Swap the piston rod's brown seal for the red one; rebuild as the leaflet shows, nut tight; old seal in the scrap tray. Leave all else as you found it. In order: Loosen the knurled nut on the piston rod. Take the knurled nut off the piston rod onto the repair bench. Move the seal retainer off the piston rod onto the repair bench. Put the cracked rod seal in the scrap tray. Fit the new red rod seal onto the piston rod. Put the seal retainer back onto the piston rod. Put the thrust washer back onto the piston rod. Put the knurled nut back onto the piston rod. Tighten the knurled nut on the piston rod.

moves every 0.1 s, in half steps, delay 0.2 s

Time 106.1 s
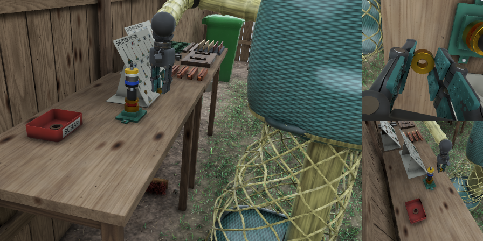C523 R487597541500600500417500556029e512518657

R504552501499592502500e497530498
R504554501500582500500e497534501
R503560499500558500500e495538497
R502560501500536500500e497538498
R500542500e498528499
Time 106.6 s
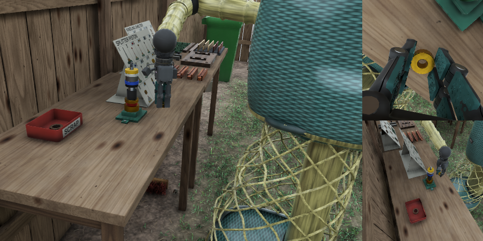C523 R489612541500600500487500599029e511527656

R501526498500504500500
R498506499
hold
hold
R500502500500500500521
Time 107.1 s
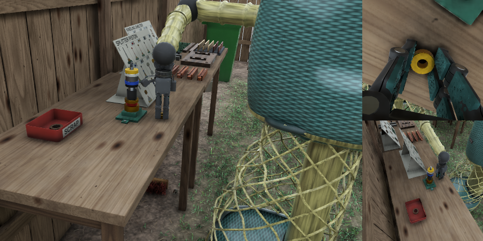C523 R489620541500600500498500600029e511531656

hold
hold
hold
R500496500
R500484500
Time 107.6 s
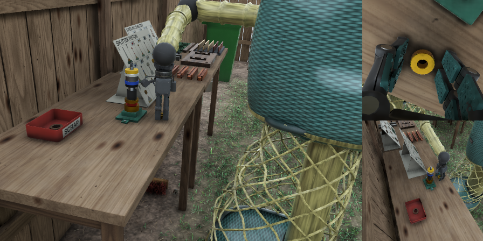C523 R489620541500600500498500600050e510532656

R501474498
R505466496
R518466491499502502500e502484504
R541474479500506507500e496490492
R562486470500512510540e489492480
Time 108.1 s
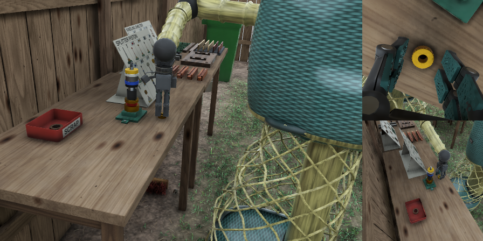C523 R491613540499600500498500600050e511527656

R579496459501516513540e480498465
R588506456502520516540e473506455
R588512456502520516537e467510439
R587522458503518514500e463520429
R575534461502516511500e466532426
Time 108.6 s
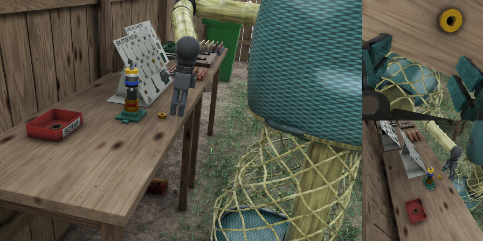C523 R509612531488599501512500599098e505527645

R559544470502514508500
R535556485501508506500
R511556495e495542482
R503546499e501538496
R500528500
